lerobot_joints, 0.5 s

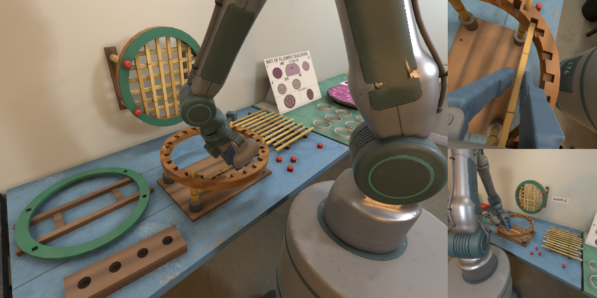R joints -37 20 134 -35 48 -32, 342 105 119, 5 -49 -87, -99 -12 1, 17. Torso joints 160. Base. Camera -91 427 516, 71 -45 -54, -53 -85 0
{"j1.pos": -37.3, "j2.pos": 19.8, "j3.pos": 134.2, "j4.pos": -34.6, "j5.pos": 48.1, "j6.pos": -31.5, "grip.pos": 19, "t1.pos": 160.5, "forward.pos": 0.0, "left.pos": 0.0, "turn_left.pos": 0.0}

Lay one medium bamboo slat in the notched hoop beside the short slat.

{"j1.pos": -36.9, "j2.pos": 15.8, "j3.pos": 133.8, "j4.pos": -32.7, "j5.pos": 51.7, "j6.pos": -34.9, "grip.pos": 19, "t1.pos": 160.5, "forward.pos": 0.1, "left.pos": -0.1, "turn_left.pos": 0.0}
